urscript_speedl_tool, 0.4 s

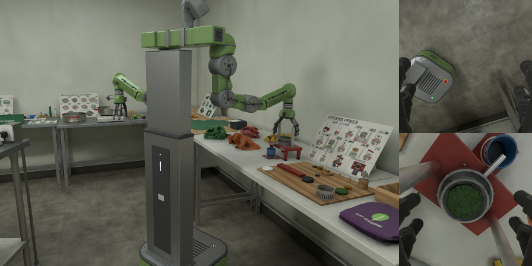R 537 377 1758, 0 100 0, -88 0 47, 112, tips 18 -62 147, 18 66 147, -18 66 147, -18 -66 147. L -548 329 2009, 0 100 0, 8 0 100, 126, tips 18 74 147, 18 -74 147, -18 -74 147, -18 74 147. Base. Camera 530, 0 22 98, 100 -1 0

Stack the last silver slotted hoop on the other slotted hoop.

speedl(in_tool([0.025, -0.018, -0.195, -0.01, 0.00, 0.09]), a=5) # right
rq_move(77) # right
set_thumb([0.000, 0.014, 0.001]) # right
set_index([0.000, -0.034, 0.001]) # right
set_middle([0.000, -0.033, 0.001]) # right
set_ring([0.000, 0.035, 0.001]) # right
speedl(in_tool([0.000, 0.000, 0.000, 0.00, 0.00, 0.00]), a=5) # left
rq_move(0) # left
set_thumb([0.000, 0.000, 0.000]) # left
set_index([0.000, 0.000, 0.000]) # left
set_middle([0.000, 0.000, 0.000]) # left
set_ring([0.000, 0.000, 0.000]) # left
set_base([0.000, 0.000, 0.000])
